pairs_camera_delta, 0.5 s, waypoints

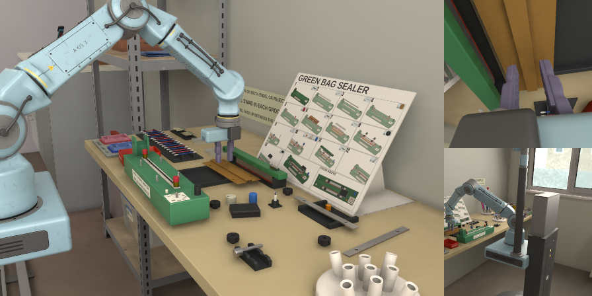R 17 24 1256, 0 96 28, -87 13 -47, 25. Base. Camera 417, 0 -96 -28

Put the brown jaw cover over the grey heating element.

position x=-1 y=+13 z=+4 rotation rx=+0.0 ry=+0.0 rz=-0.2
